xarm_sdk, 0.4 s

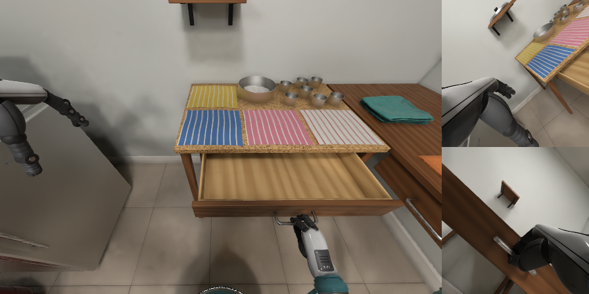R 373 -226 701, 77 0 -64, 64 0 77, 0, tips 15 44 123, 21 52 125, 4 50 123. L 417 289 1007, 0 0 -100, -100 0 0, 96, tips 15 12 123, 21 -106 124, 4 -106 125. Base. Head 0 47. Camera 221 0 1202, 68 0 -73, 0 -100 0
right.set_servo_cartesian([373.4, -226.1, 700.8, 129.8, 0.0, 90.4])
right.set_gripper_position(0)
right.move_thumb(14.6, 44.0, 123.4)
right.move_index(20.7, 52.1, 125.2)
right.move_middle(3.8, 50.4, 123.4)
left.set_servo_cartesian([417.3, 288.5, 1006.6, 179.9, 0.0, -90.0])
left.set_gripper_position(850)
left.move_thumb(15.2, 12.0, 123.1)
left.move_index(21.2, -105.7, 124.2)
left.move_middle(4.1, -106.2, 125.3)
base.move(0.0, 0.0, 0.0)
head.move(0.0, 46.9)

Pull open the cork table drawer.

right.set_servo_cartesian([360.8, -227.0, 701.8, 130.1, 0.1, 90.5])
right.move_thumb(20.1, 73.2, 108.2)
right.move_index(19.2, 28.3, 112.4)
right.move_middle(4.4, 45.4, 120.4)
left.set_servo_cartesian([416.4, 288.6, 1006.9, 180.0, 0.0, -90.0])
head.move(0.0, 47.1)
